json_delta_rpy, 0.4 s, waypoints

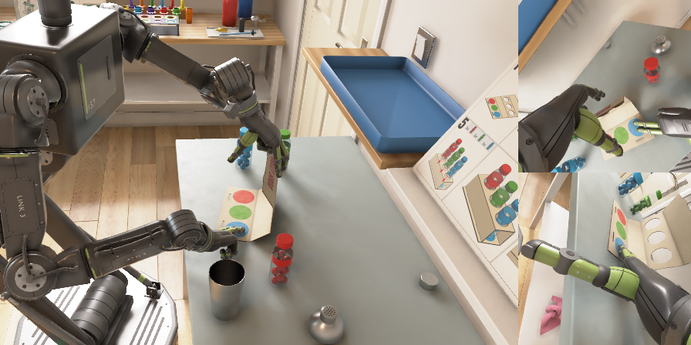R 421 -114 735, 29 -7 -95, 23 97 0, 96, tips 123 4 33, 26 153 82, 2 163 89, -10 38 59, -28 36 54. L 468 6 971, -16 -2 -99, -98 -8 17, 96, tips 15 12 123, 24 -106 124, 7 -106 126, -10 -40 67, -21 -39 61. Base. Camera 580 -934 1610, -9 82 -57, 98 17 9

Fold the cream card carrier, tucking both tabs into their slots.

{"right": {"position": {"x": -2.7, "y": -5.1, "z": -13.1}, "rotation": {"roll": -4.9, "pitch": 1.4, "yaw": 0.0}, "thumb": {"thumb_x": -0.5, "thumb_y": -0.5, "thumb_z": -0.1}, "index": {"index_x": 7.9, "index_y": -10.3, "index_z": 13.3}, "middle": {"middle_x": 5.7, "middle_y": -10.1, "middle_z": 14.4}, "ring": {"ring_x": 0.0, "ring_y": 0.0, "ring_z": -0.1}, "little": {"little_x": 0.2, "little_y": 0.1, "little_z": 0.1}}, "left": {"position": {"x": 24.2, "y": 1.9, "z": -16.2}, "rotation": {"roll": -0.8, "pitch": 12.9, "yaw": -0.1}, "thumb": {"thumb_x": 0.1, "thumb_y": -0.3, "thumb_z": 0.8}, "index": {"index_x": 0.1, "index_y": 0.1, "index_z": 0.2}, "middle": {"middle_x": -0.2, "middle_y": 0.0, "middle_z": -0.1}, "ring": {"ring_x": 0.0, "ring_y": 0.2, "ring_z": 0.4}, "little": {"little_x": 0.0, "little_y": -0.1, "little_z": -1.3}}, "base": {"forward": -0.1, "left": 0.0, "turn_left": 0.0}}
